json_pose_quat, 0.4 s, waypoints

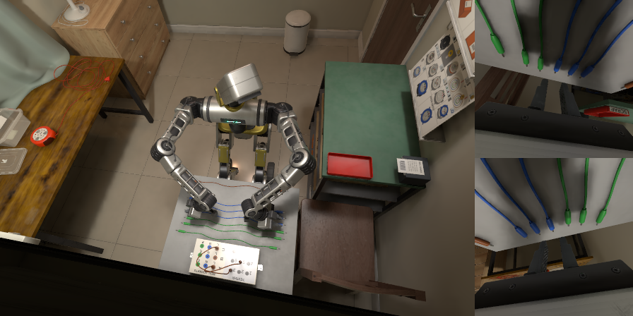R 491 -182 57, -1 -63 -78, 100 -2 1, 24. L 498 259 59, 1 63 -78, -100 0 -1, 24. Base. Camera 797 219 1265, -44 -15 -88, -16 98 -9
{"right": {"position": [0.491, -0.182, 0.057], "rotation": [0.236, 0.676, 0.657, -0.236], "gripper": 0.024}, "left": {"position": [0.498, 0.259, 0.059], "rotation": [0.239, -0.669, 0.665, 0.231], "gripper": 0.024}, "base": [0.000, 0.000, 0.000]}

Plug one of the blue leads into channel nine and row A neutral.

{"right": {"position": [0.491, -0.182, 0.015], "rotation": [0.240, 0.672, 0.657, -0.244]}, "left": {"position": [0.498, 0.259, 0.015], "rotation": [0.245, -0.660, 0.668, 0.240]}}
